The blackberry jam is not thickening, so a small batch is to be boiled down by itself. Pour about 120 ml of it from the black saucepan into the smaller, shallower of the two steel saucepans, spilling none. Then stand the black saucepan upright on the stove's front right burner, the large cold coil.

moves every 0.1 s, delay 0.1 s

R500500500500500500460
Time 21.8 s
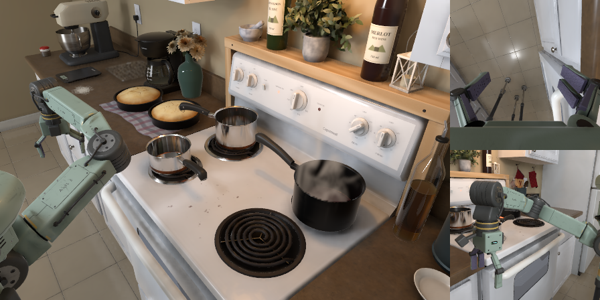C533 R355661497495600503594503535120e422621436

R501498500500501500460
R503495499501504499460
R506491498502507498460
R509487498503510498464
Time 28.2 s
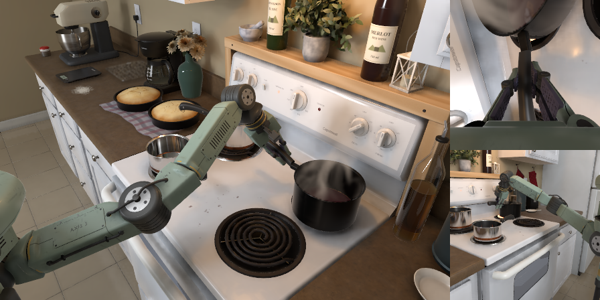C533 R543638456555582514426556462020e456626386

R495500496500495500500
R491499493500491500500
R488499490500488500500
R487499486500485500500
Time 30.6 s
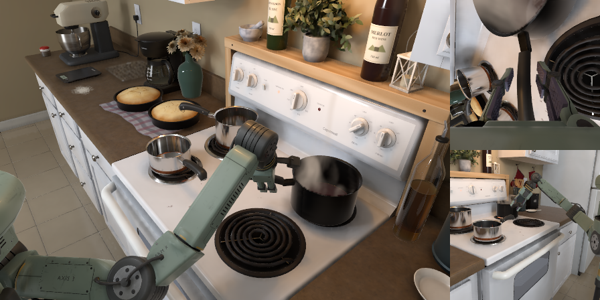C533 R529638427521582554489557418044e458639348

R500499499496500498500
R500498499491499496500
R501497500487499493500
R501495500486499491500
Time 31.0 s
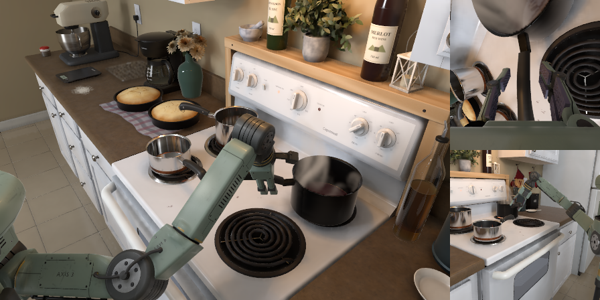C533 R530637426524585546492549413056e458636349

R501495499485499491500
R501495499484499491500
R501495500483499491500
R501495500484499491500
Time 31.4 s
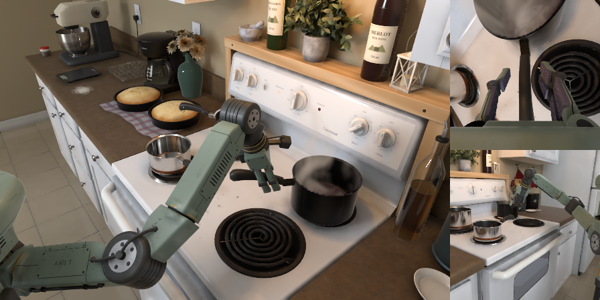C533 R530635426536590526499528404056e457629352

R501495499484499491500
R501496499486499492500e499491510
R501496500488500493500
R501498499492500496500
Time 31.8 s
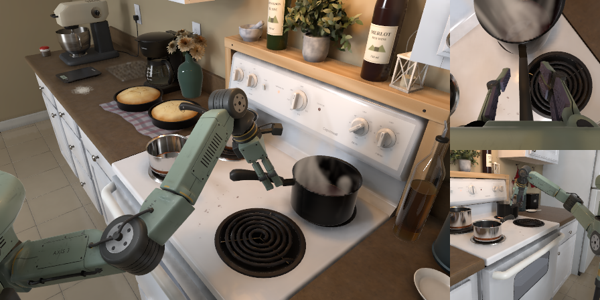C533 R531633426547588507503506400056e456623356

R500498499495500498500
R500499500498500499500
R500500501
hold
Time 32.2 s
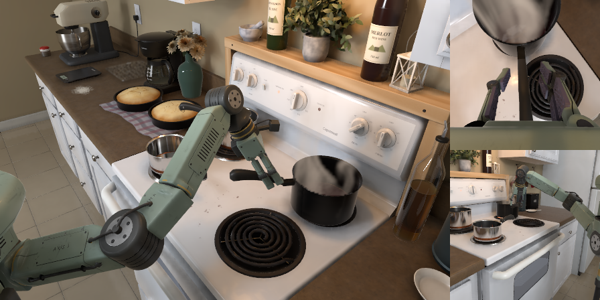C533 R531633426550587501503500400056e455621358

hold
R501502500500501501497
R502505501500502503495
R505510502501505506500
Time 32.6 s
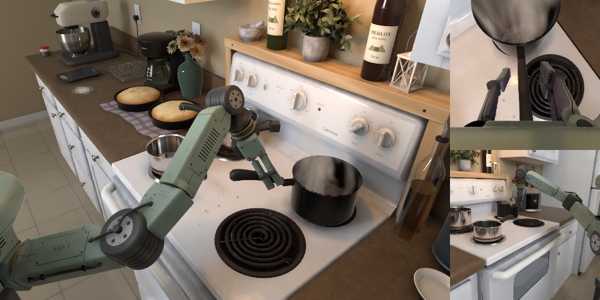C533 R531633426549587501502500400055e456621358

R508515503501507509496
R511522503500508510500
R512527503500508510500
R511527501500506507500
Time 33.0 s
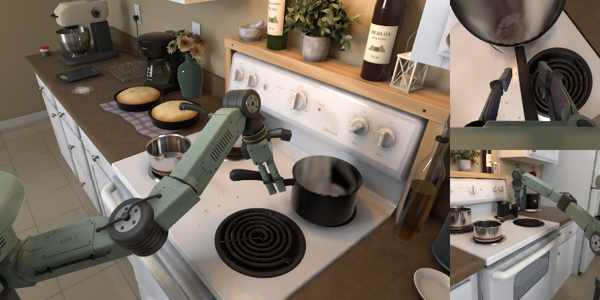C533 R535641427537593497492500400048e456622367

R509524500500503503495
R507518500
R505512500
R502506500
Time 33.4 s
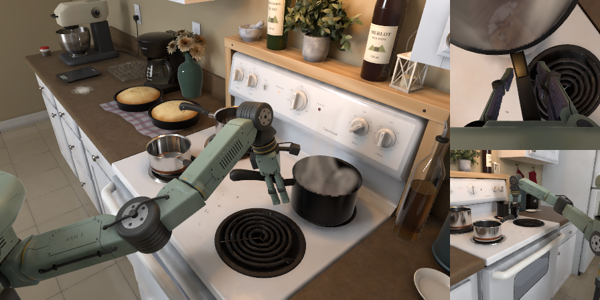C533 R538650427532595496488500401043e458626373

hold
hold
R500500500500500500460
R500500500500500500460
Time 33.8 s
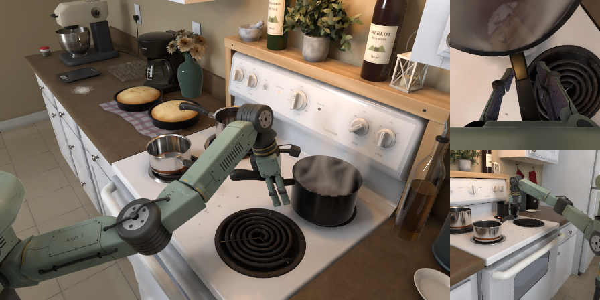C533 R539651427532595496488500401043e458627372

R500500500500500500460
R500500500500500500461
hold
hold
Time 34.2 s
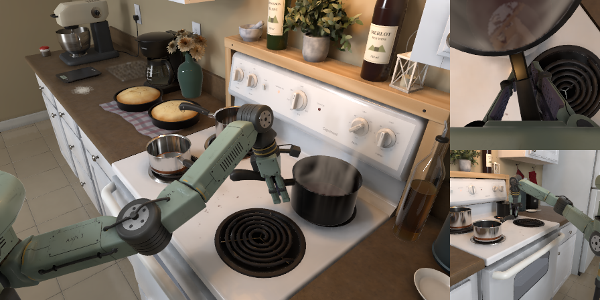C533 R539651427532595496488500401018e458627372

hold
hold
hold
hold
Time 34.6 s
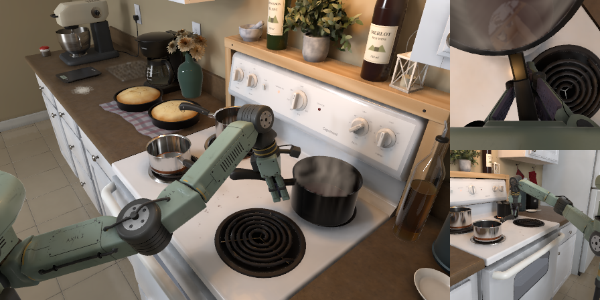C533 R539652427531595495488499401006e458627372

hold
R501494501
R500488500502500498500
R499481499503500498500
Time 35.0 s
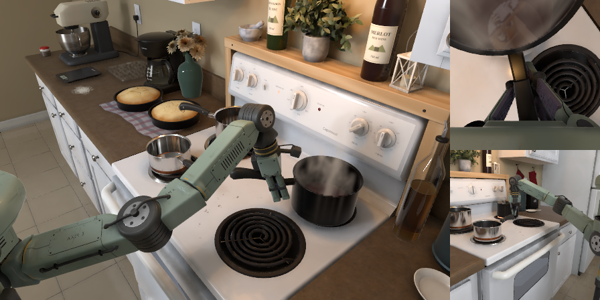C533 R539651427530595495487499401005e458627374

R498474498
R495466497501500494500
R493465496
R494473494
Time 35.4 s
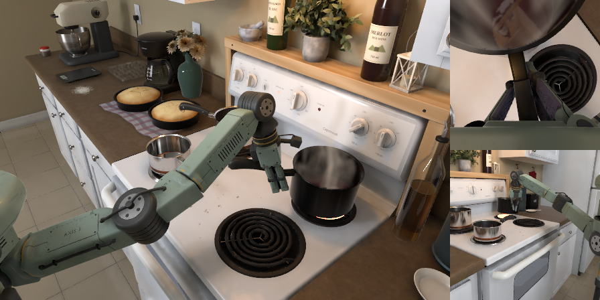C533 R537641426530595497487501401005e456622375

R496483496
hold
R500494500
hold
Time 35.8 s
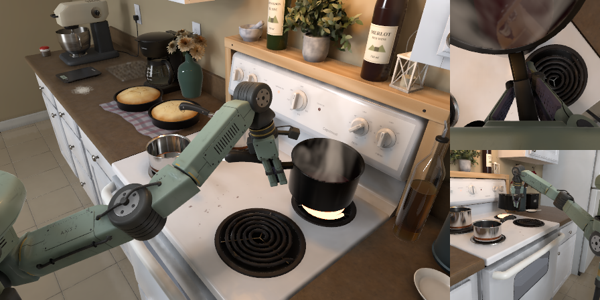C533 R535636425530595497488501401004e455619374

R501496500500500495500
hold
hold
hold
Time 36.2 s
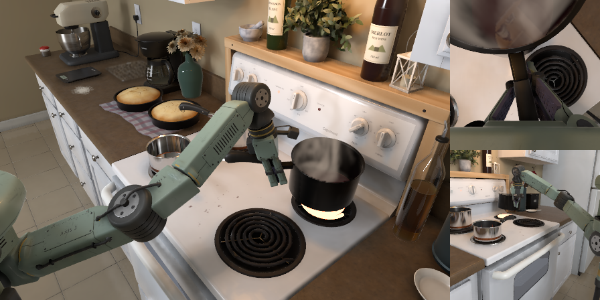C533 R535636425532595497488501401004e455619373

R500496500
R499495500
R497494500501499496500
R493492500500497496500
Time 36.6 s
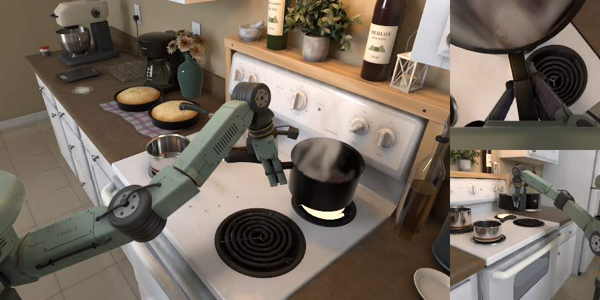C533 R535636424531595497488501401004e455619373

R486490500499494496500
R477486502499490496500
R467482502498486497500
R459480503496481497500
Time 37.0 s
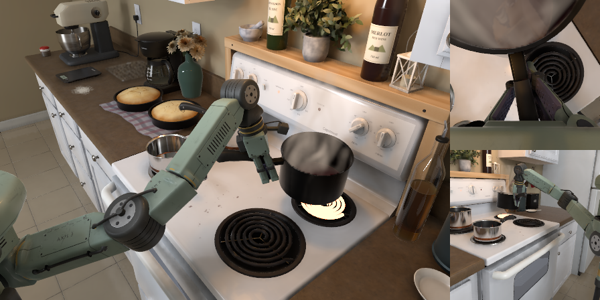C533 R527633425533594500500500400004e455619367

R454480505495477496500
R454482508495475495500e495490479
R454484510495474495500e494489482
R460486512495475494500e495492488
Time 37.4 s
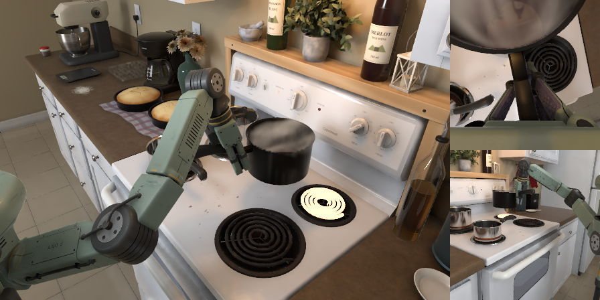C533 R508626428535594503535491407004e453616357

R464487514494475492500e499498495
R469487516493476489500e501500501
R475486518493477487500e501499504
R480485519493478485500e500498504
